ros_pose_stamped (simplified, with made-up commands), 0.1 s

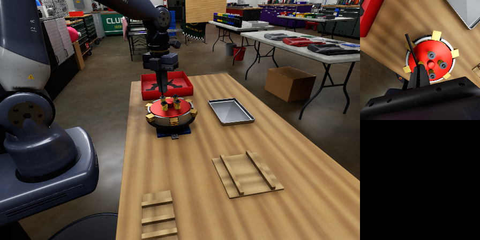R 448 72 961, 1 0 -100, 63 -78 0, 4. Base. Camera 199 -563 1228, 38 77 -51, 89 -46 -4
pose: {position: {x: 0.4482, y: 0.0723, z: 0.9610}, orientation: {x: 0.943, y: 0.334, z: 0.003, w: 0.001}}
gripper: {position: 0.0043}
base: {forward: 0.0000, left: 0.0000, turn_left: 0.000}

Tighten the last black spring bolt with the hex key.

pose: {position: {x: 0.4491, y: 0.0697, z: 0.9596}, orientation: {x: 0.995, y: 0.103, z: 0.003, w: 0.000}}
gripper: {position: 0.0002}
base: {forward: -0.0003, left: -0.0001, turn_left: 0.000}
